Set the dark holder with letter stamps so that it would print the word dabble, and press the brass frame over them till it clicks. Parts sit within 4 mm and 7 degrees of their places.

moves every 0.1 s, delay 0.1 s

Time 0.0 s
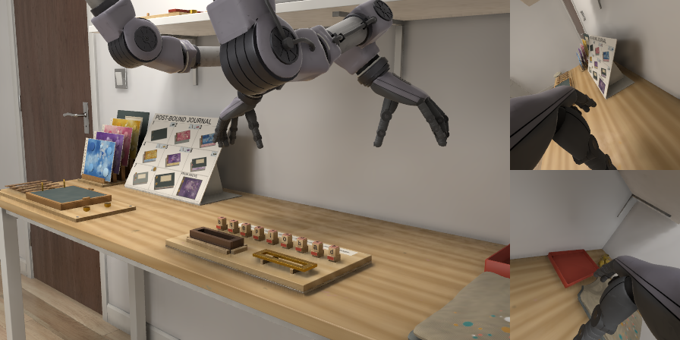C510 R575529509510599506597492475096t515488623i526605624m505606625r484606622l460602603e502491442 L493543614512599510572498431096t515512623i526395624m505394625r484394622l460398603e436481547

hold
B500500503
B500500509
B500500519
B500500529
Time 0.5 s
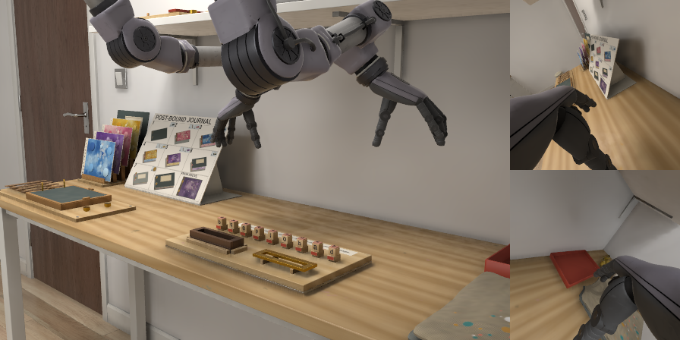C510 R574529514510599506597492478096t515488623i526605624m505606625r484606622l460602603e503491444 L489543616512599510574498433096t515512623i526395624m505394625r484394622l460398603e434481547

B499499538
B499499546
B499499554
B500499560
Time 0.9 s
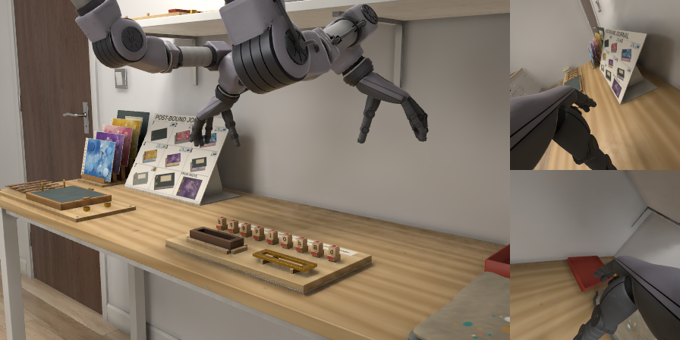C510 R568529533509599507599492491096t515488623i526605624m505606625r484606622l460602603e507492455 L470543623511599512582498443096t515512623i526395624m505394625r484394622l460398603e425481547

B500499567
B499499572
B499499575
B499499579
